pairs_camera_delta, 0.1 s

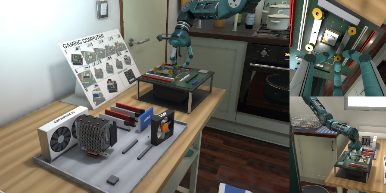R 155 -147 1174, -1 91 42, 62 -33 71, 31, tips 0 -23 153, 21 12 152, -21 12 152. Base. Camera 488, 0 -91 -41

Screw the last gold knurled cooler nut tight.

position x=+0 y=-1 z=-1 rotation rx=+4.1 ry=-25.8 rz=-9.8 grip=+1 thumb thumb_x=+0 thumb_y=+0 thumb_z=+0 index index_x=+1 index_y=+1 index_z=+0 middle middle_x=+0 middle_y=+0 middle_z=+0 | base forward=+0 left=+0 turn_left=+0.0
